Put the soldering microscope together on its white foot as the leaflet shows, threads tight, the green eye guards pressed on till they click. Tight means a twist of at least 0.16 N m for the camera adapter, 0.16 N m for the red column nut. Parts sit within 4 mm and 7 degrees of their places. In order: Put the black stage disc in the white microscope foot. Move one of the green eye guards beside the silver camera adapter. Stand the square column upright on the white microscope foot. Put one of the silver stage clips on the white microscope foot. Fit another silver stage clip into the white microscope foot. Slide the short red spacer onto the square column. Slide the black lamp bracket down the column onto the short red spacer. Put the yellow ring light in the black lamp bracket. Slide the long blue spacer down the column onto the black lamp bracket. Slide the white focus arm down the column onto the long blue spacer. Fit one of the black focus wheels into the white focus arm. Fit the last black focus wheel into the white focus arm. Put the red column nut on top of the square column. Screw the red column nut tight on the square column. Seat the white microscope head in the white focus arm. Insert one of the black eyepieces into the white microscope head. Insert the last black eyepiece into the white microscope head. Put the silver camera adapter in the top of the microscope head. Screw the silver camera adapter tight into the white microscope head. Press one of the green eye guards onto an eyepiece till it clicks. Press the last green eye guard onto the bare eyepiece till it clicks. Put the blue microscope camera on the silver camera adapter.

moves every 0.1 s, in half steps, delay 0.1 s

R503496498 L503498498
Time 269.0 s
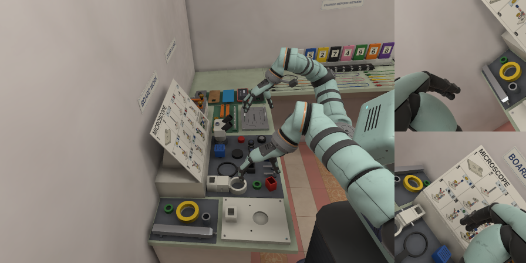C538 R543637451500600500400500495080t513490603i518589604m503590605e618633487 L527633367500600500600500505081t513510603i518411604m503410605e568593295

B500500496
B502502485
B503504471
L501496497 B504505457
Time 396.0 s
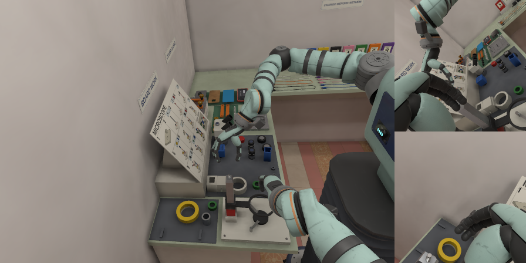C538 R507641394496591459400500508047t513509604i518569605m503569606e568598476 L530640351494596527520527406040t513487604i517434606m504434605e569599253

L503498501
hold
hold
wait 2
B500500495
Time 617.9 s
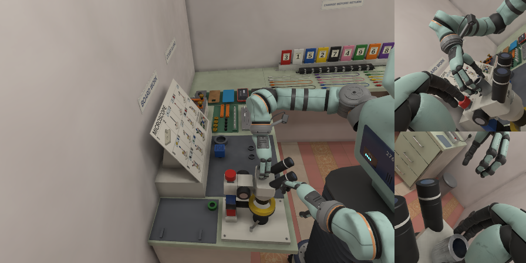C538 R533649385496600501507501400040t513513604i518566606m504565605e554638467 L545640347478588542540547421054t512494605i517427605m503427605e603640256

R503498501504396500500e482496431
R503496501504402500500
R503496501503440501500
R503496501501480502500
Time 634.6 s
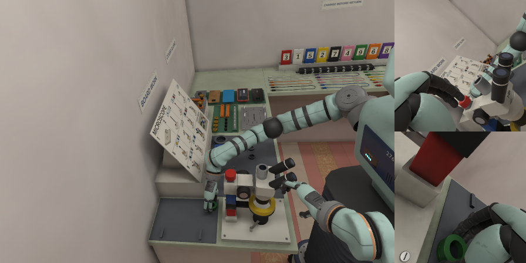C538 R489716402500600500454500411032t513516604i518561606m503561605e561669460 L545640347478588542540547421054t512494605i517427605m503427605e603640256

R501492502t500502499i499497499m500499499
R503468501t500510498i499493498m500498499
R505438501501498502500t501517496i499489497m500497498
R511412498503492505500t501517497
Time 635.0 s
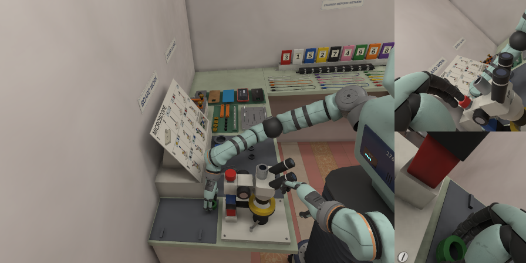C538 R489712402500600500454500411030t513516604i518559605m503559605e560666462 L545640347478588542540547421054t512494605i517427605m503427605e603640256

R514398496508486509500t501517497i500489498m500495499
R516392495509484511500t501517496i500488497
R518392494509482511500
R516390493510482513500m501494498
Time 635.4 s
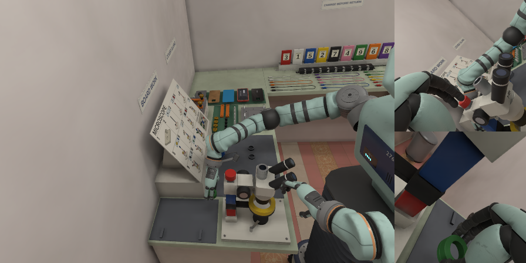C538 R491690402492600506464502407029t513518604i518558605m503560605e557656466 L545640347478588542540547421054t512494605i517427605m503427605e603640256

R518390494512484512500
R518392494511484510500
R516392495509482511500
R516392495510482513500
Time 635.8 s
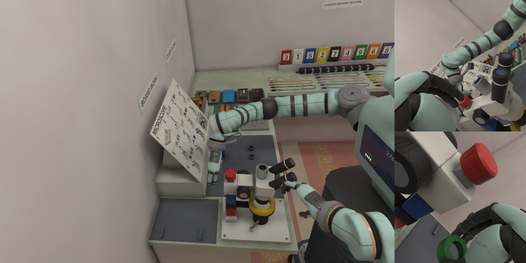C538 R494667400482598512476507403029t513518604i519558605m504559605e555643466 L545640347478588542540547421054t512494605i517427605m503427605e603640256

R518392494510484513500
R521394492510484513500
R527396491510482513500
R541402487511480514500
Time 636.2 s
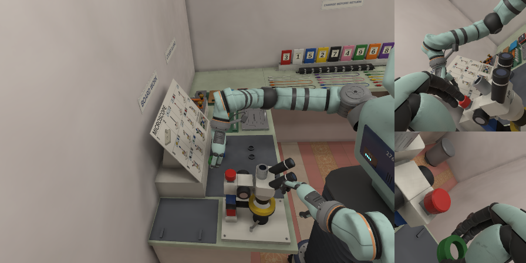C538 R498644398470594516487513402029t513518604i519558605m504559605e553629464 L545640347478588542540547421054t512494605i517427605m503427605e603640256

R555410479511480514500
R571426471514480515500
R584442466514478515500
R594462463511480514500
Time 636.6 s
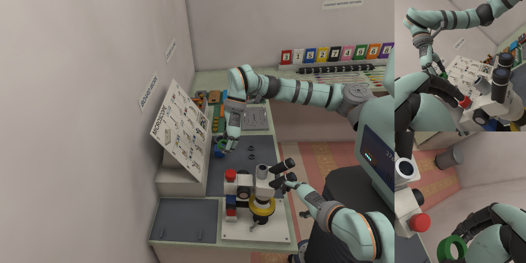C538 R510626393457588520501522402029t513518604i519558605m504559605e555617462 L545640347478588542540547421054t512494605i517427605m503427605e603640256

R599480462510482513500
R602490460509482511500
R602498460511482510500e500480477
R601504458511482510500e499480470
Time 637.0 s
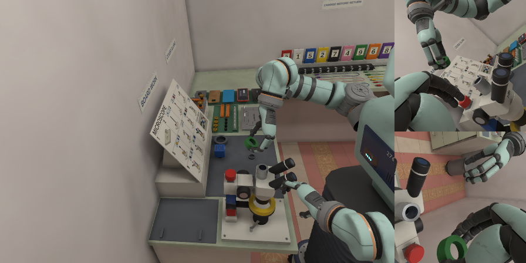C538 R531622384445581520511531406029t513518604i519558605m504559605e556610460 L545640347478588542540547421054t512494605i517427605m503427605e603640256

R601512458509482511500
R594532463509482511500
R584552469510482513500
R568568473509484511500
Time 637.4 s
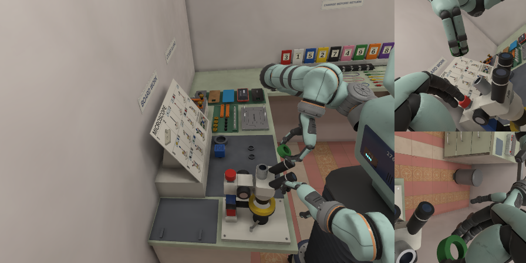C538 R551627375435574518520540411029t513518604i519558605m504559605e556606453 L545640347478588542540547421054t512494605i517427605m503427605e603640256

R550572482508486509500e487530466
R519560493505490504500
R497540502503494501500
R491520505
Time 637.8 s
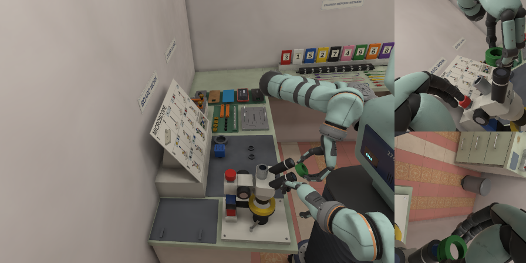C538 R559641371429569515526546415029t513518604i519558605m504559605e553613448 L545640346478588542540547421054t512494605i517427605m503427605e603640256

hold
hold
Rt502517496m500494498
hold
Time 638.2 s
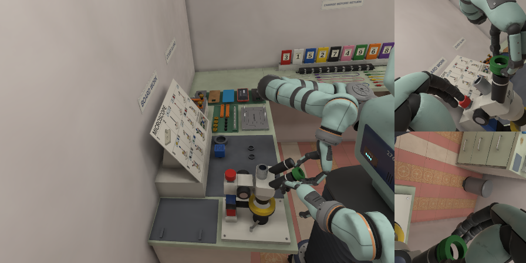C538 R558643372429569515526546415029t513518604i519558605m504559605e553614449 L545640347478588542540547421054t512494605i517427605m503427605e603640256

hold
R500500504499500503500
R500504504498498504500
R500504504
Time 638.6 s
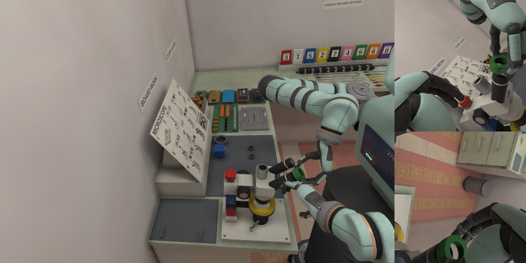C538 R557643372428568515526546415028t513518604i519558605m503559605e553615449 L545640347478588542540547421054t512494605i517427605m503427605e603640256

R498504504
hold
R499500503
R499500503
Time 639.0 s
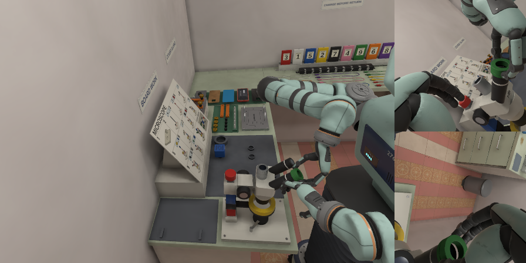C538 R557644372428568514526546415028t513518604i519558605m503559605e553616450 L545640347478588542540547421054t512494605i517427605m503427605e603640256

R498502504
R498502504
R498502504
hold
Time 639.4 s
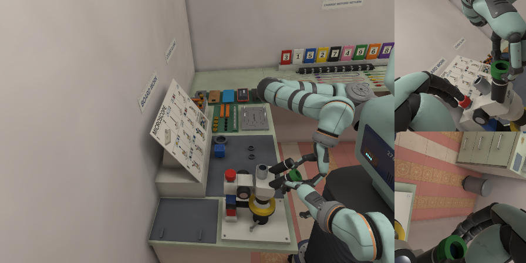C538 R556645372428568514526546415028t513518604i519558605m503559605e552617450 L545640347478588542540547421054t512494605i517427605m503427605e603640256

hold
R499500503t502521494i499486496m500493498
Rt503532488i498479492m500489496
R498502504t504535486i498477491m500488496
R495504503t504536485i499475490m501486495
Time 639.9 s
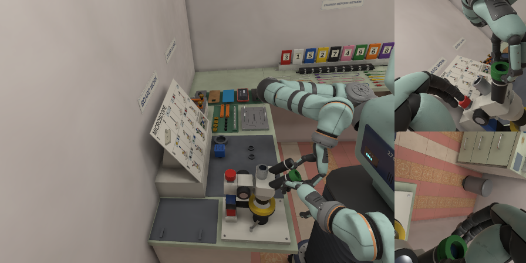C538 R555646372428568514526546415027t514518604i518558605m503559605e552618450 L545640347478588542540547421054t512494605i517427605m503427605e603640256

R493504504
R491506505
R487510505i490482493m501485495
R487510505i490486494m501482493
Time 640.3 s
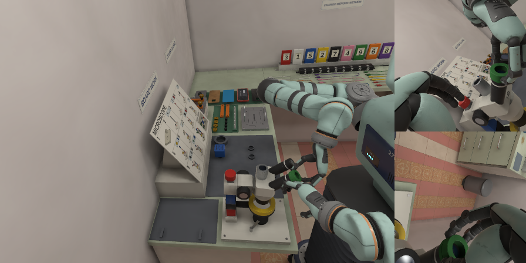C538 R555646372427567514526546415021t511521603i527549603m503561605e552619451 L545640347478588542540547421054t512494605i517427605m503427605e603640256

R484512505t506532486m501484495
R482512506
R482512506i497483492
R480512505
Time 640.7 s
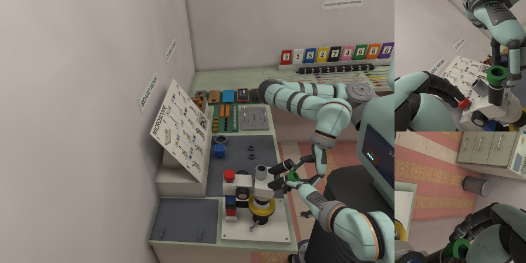C538 R555647373428568513527545415022t509522603i519551604m501563605e552620451 L546640347478588542540547421054t512494605i517427605m503427605e602640256

R480514505
R478514506
R476516507
hold
